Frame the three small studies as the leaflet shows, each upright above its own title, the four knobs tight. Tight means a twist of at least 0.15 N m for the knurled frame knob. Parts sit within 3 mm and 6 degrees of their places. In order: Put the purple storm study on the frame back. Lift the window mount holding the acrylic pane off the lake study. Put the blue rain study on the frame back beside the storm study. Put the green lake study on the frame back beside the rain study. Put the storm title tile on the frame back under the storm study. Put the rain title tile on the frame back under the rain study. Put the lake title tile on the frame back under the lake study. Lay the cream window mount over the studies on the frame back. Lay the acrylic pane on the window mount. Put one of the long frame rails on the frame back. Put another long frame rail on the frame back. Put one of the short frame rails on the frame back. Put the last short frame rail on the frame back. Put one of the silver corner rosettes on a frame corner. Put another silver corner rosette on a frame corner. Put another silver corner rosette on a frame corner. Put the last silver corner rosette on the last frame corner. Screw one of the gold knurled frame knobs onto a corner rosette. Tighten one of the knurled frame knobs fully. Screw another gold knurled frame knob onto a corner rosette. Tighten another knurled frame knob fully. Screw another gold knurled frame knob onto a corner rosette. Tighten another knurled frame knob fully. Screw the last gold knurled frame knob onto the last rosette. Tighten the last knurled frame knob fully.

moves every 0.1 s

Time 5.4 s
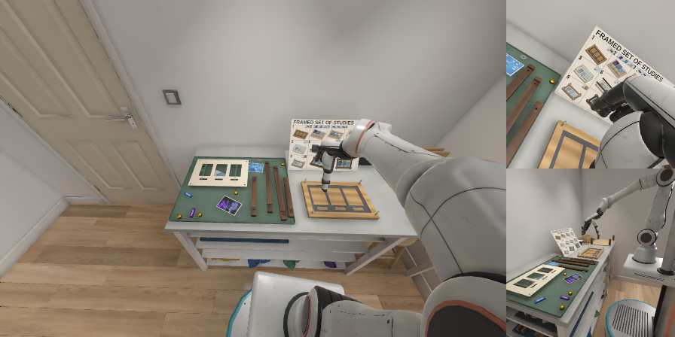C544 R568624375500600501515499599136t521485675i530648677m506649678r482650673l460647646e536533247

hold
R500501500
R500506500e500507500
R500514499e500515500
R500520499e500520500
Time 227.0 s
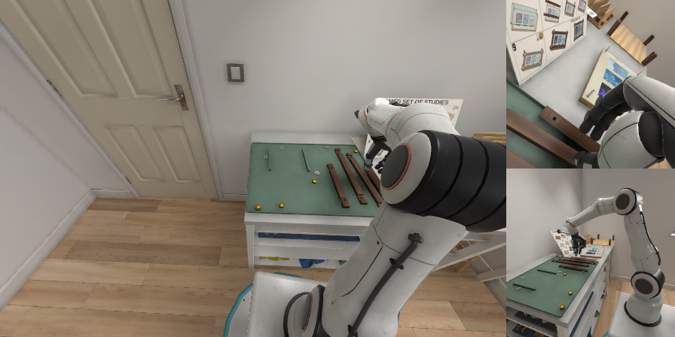C544 R629629384500600500600500501031t522540677i534593678m509593678r486557594l470556584e554538288

Rt500497500
Rm500501500
hold
R500502499
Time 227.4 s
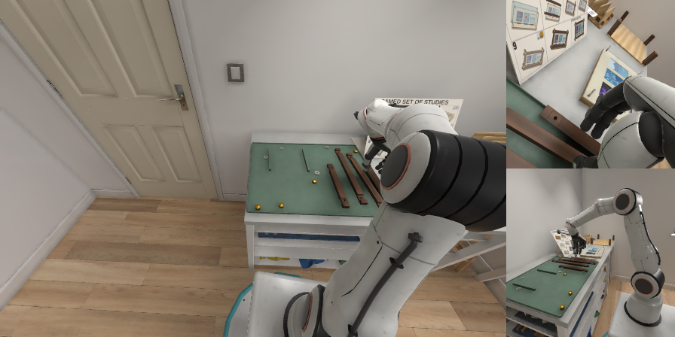C544 R629629384500600500600500501037t521537677i534596678m509596678r486557594l470556585e554538288

R500508499
R500515499
R500522499500499500500
R501525499
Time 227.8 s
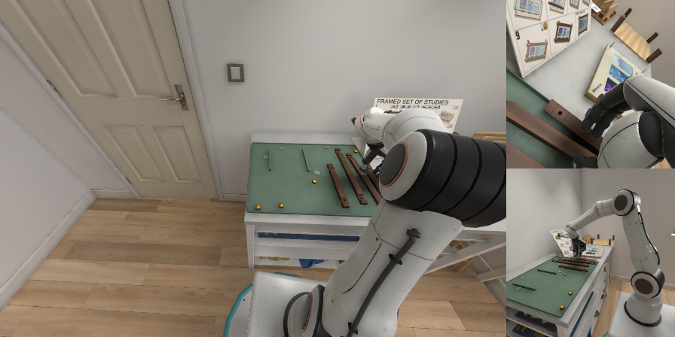C544 R629636384500600500600500501037t521537677i534596678m509596678r486557594l470556585e555539290

R500524498
R500517499
R499510499
R499511498t500506500i500498501m500497501
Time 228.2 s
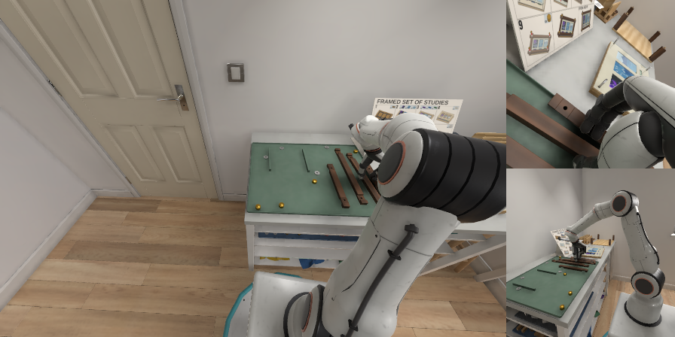C544 R630642384501600500600499502033t521537677i533592677m509593676r486557594l470556585e556540292

Rt500512500i501493501m500492501
R500509498t500508500i501495501m500496502
Rt500507498i500499499m500500501r500500499l500500499
Ri499501499m500503500r500501497l500500498
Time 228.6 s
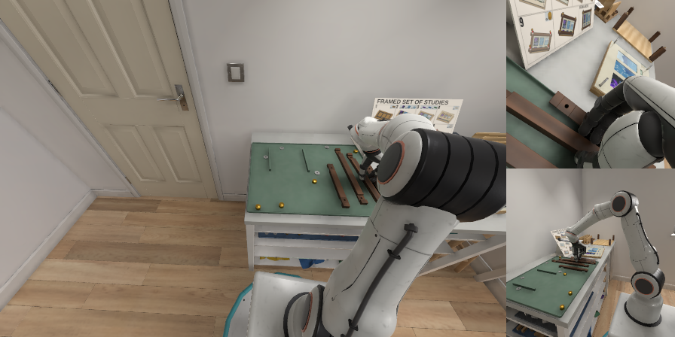C544 R630643384502600500600498502020t521545677i534587677m509585677r486557593l470556584e556540292

Rl500500497
R500503498t501507499i500498500m500500501r500500497
R501500498t501506499m500500501
R501494499
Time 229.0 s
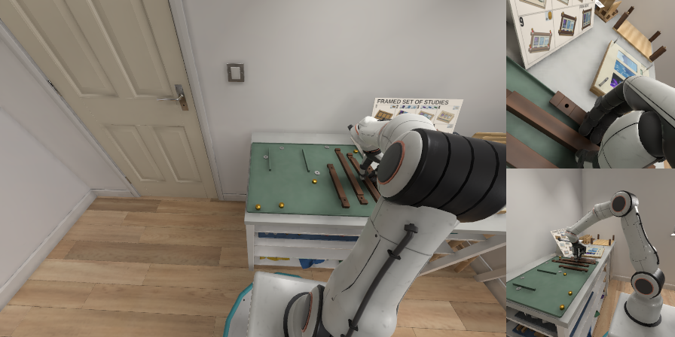C544 R629643384501600500600499502018t522547676i534587677m509586677r486557590l470556581e556540292

R501483499
R500471499t500504499
R500463499t500503500i500499500m500499500r500501499
R500465500t499496501i500501501m500500501r500500504l501500503
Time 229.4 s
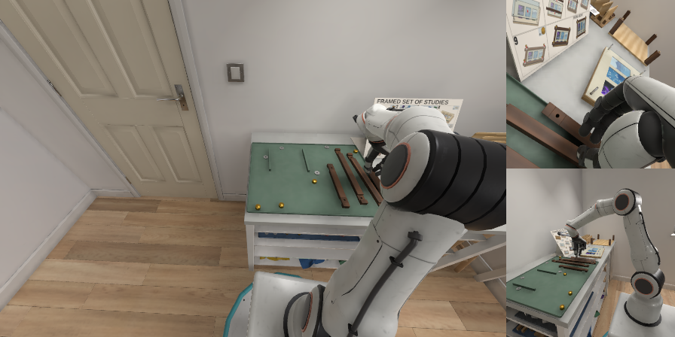C544 R630631384500600500600500502012t522552675i533585677m509586677r486558590l470556581e554539289

R500474499t499498502i500498501m500497501
R500485499t500506498i499497499m500497499r500500502l500500502
R500493500t502524492i498489496m500490495r500501496l500501497
Rt500503499i500498499m500498499r499500500l500500501
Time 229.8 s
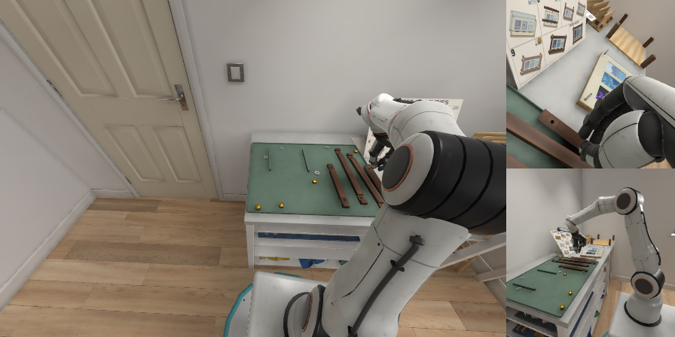C544 R630625384500600500600500502000t522564672i532579676m509579675r486558591l470556582e554538287

Rt501506498i500496499m500496499r500500498l501500498
R500499499t499485504i501506502m500507503l501500500
R493499504500501500500t499482503i501511502m500511502r500500502l500500501
R482499512t499478503i501516502m500516502
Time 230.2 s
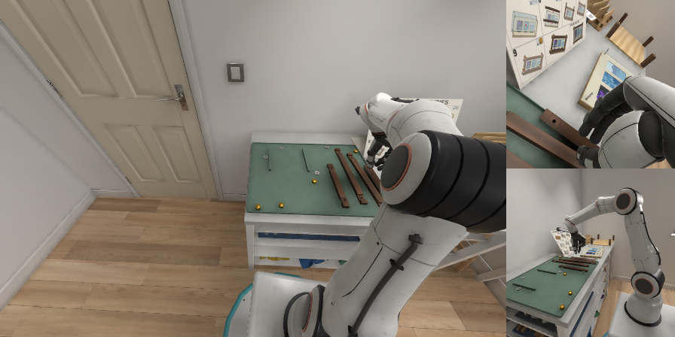C544 R627625385500600500600500501019t521547676i533588678m509588677r486557592l470556583e553538288

R470501522500502500500
R461504528500504500500
R466508524500503500500
R481512513500501500500
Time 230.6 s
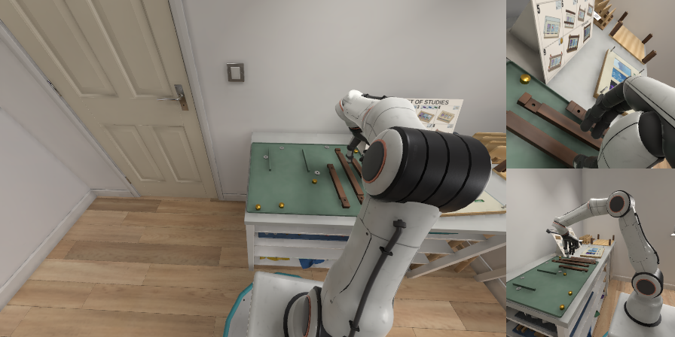C544 R614627395501600500600499497036t521538676i534595678m509596678r486557594l469556584e551541295

R494510504
hold
hold
R500500499i500499500
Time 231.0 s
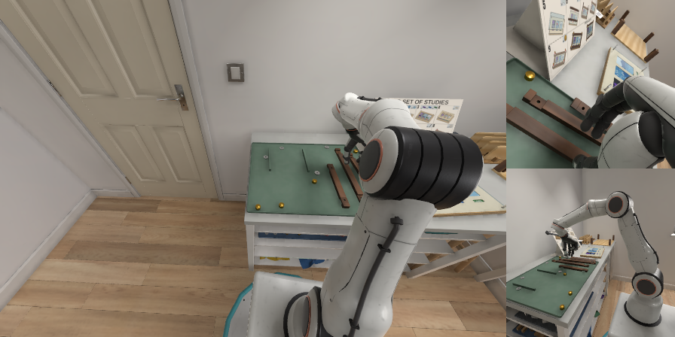C544 R613629396500600500600500497036t521538676i534596678m509596678r486557594l469556584e551541296

R501505497t500502500m500499500
R501511495t501508499i499496499m500496499r500500498l501500498
R501519492500501500500t500501500i500499500m500499500r500499500l501500500
R501524490t500507499i500495499m500497499r500500498l501500498
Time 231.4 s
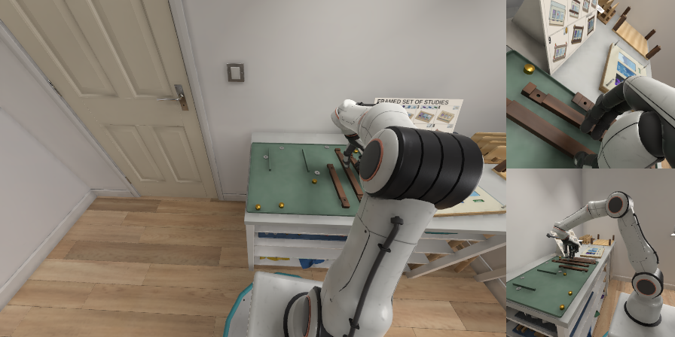C544 R613636394500600500600500496030t522542676i533593678m509593677r486557593l470556584e551541296

R501524492t499497501i500501501m500501501r500500501l500500501
R500519496
R500514498
R500508498
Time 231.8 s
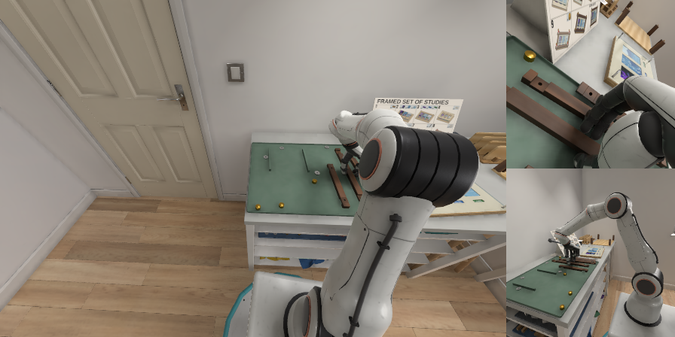C544 R614644393500600500600500496032t521540677i533594679m509594678r486557593l470556584e552542298

R500503499
hold
hold
Rt500504500i500496500m500497500
Rt500506500i500493500m500491500
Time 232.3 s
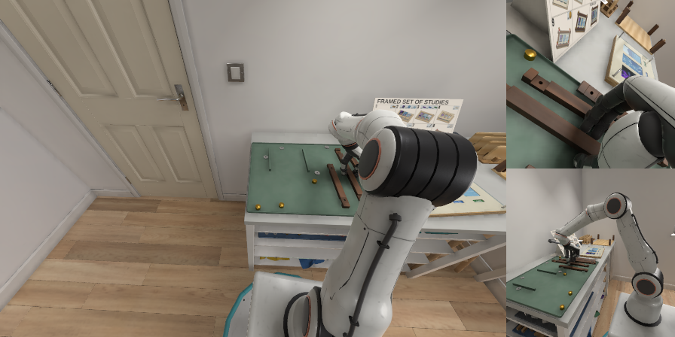C544 R614645393500600500600500496031t521540677i533593679m509593678r486557594l470556584e552542298

Rm500495500
Rt500505500i500499500m500494500
Rt501508498i500495498m500496498
Rt502523493i499488496m500490495r500501497l501500497
R500499499t504536486i497481494m499483492r500500496
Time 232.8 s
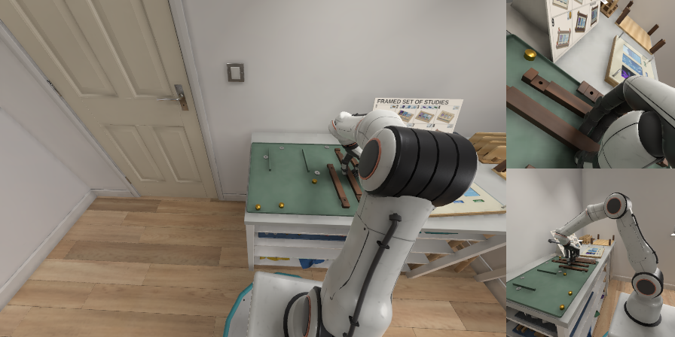C544 R614644393500600500600500496022t521544677i534588678m509587678r486557593l470556584e552542298

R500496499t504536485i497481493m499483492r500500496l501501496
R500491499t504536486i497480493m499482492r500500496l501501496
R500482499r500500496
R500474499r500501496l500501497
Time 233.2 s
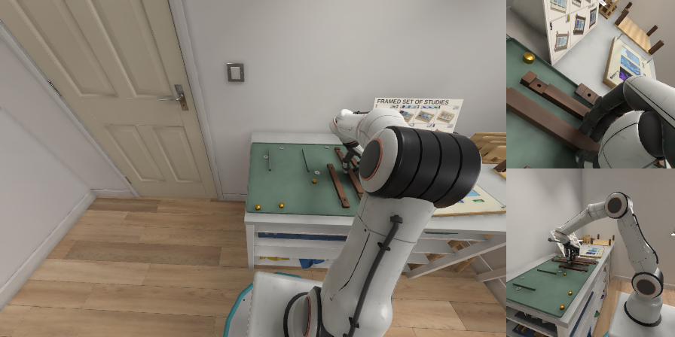C544 R614641393500600500600500496019t521546676i534587678m509587678r486557587l470557578e552542297

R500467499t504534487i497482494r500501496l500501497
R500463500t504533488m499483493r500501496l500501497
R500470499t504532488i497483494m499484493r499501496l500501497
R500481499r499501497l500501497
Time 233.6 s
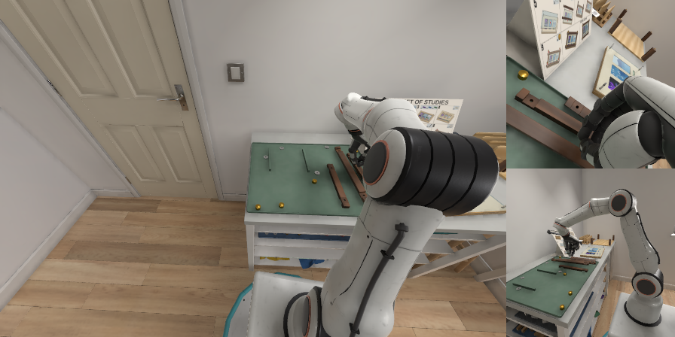C544 R613627393500600500600500496000t523564671i533577675m509575673r486558582l469558575e551540293

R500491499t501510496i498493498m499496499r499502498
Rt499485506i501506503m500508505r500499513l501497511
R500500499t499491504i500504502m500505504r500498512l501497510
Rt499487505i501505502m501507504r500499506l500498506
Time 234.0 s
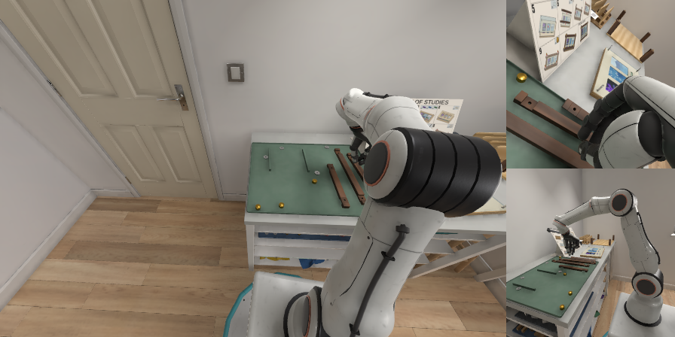C544 R613625393500600500600500496003t522556675i533581677m508580677r486557591l470556582e551540293

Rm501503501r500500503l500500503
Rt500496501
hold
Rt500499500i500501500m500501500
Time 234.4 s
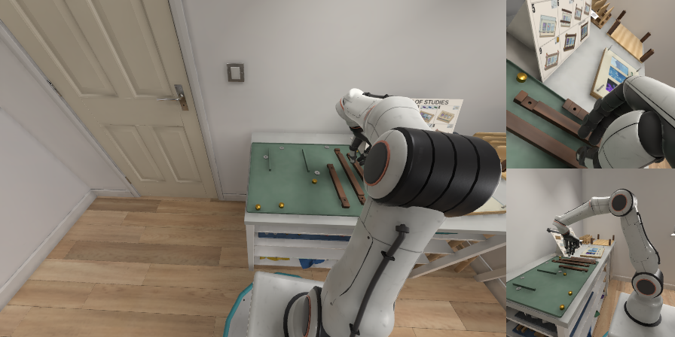C544 R613625393500600500600500496011t521550677i533583678m509583678r486557594l469556585e551540293

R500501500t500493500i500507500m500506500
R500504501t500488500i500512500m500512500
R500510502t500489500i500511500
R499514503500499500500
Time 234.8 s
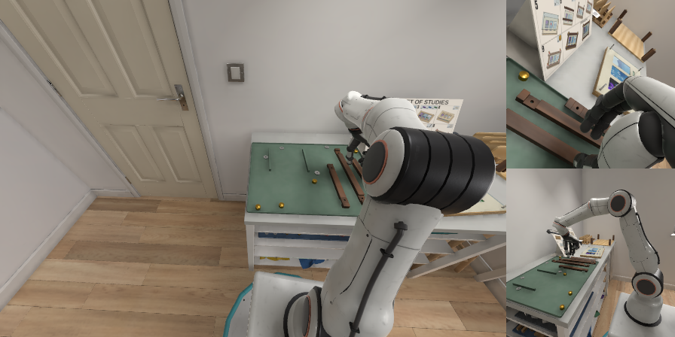C544 R614628393500600500600500496034t521539677i533594678m509595678r486557594l469556585e551540294

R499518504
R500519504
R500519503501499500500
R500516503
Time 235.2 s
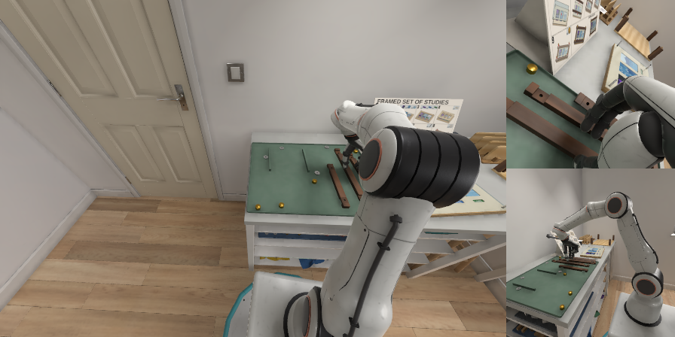C544 R613637396500600500600500498036t521538677i533595678m509595678r486557594l469556585e552542297

R500515501
R500514500
R499511499
R499509499
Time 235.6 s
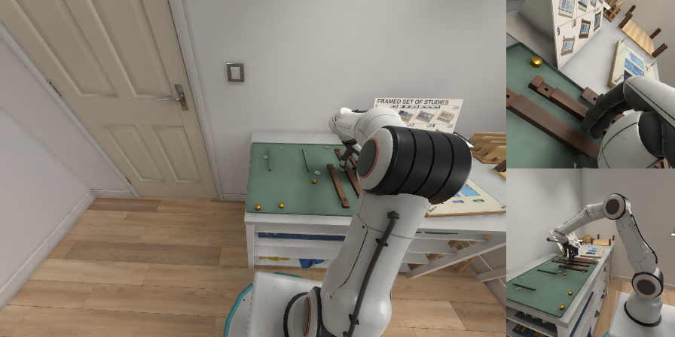C544 R613642396500600500600500498036t521537677i533595678m509595678r486557594l469556585e552543299

R500507499
R500505499
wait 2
R500499499
hold
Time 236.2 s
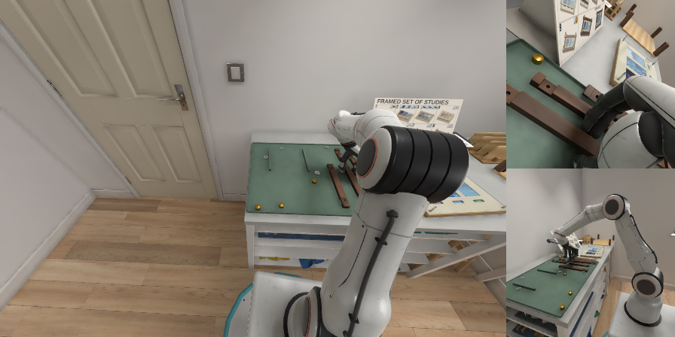C544 R613644396500600500600500498036t521537677i533595678m509595678r486557594l469556585e552543300

hold
R501500499
R503500499t500503500i500498500m500497500
R502500499t500508500i500492500m500492500
Rt500509500i500491500
